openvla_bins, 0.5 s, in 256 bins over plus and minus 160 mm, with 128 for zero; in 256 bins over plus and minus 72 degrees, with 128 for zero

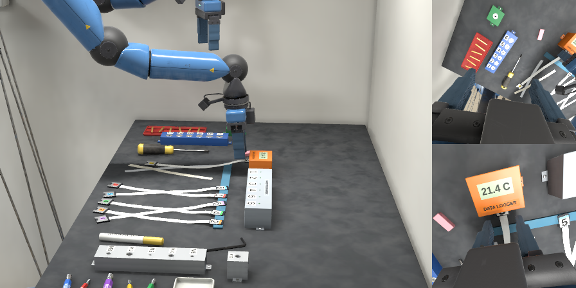R 64 19 1908, 9 95 31, -11 32 -94, 40. L -22 -290 2053, 0 94 33, 31 32 -90, 94. Camera 716, 0 -94 -33

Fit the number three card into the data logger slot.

114 110 122 126 137 99 108 128 128 128 128 128 128 255
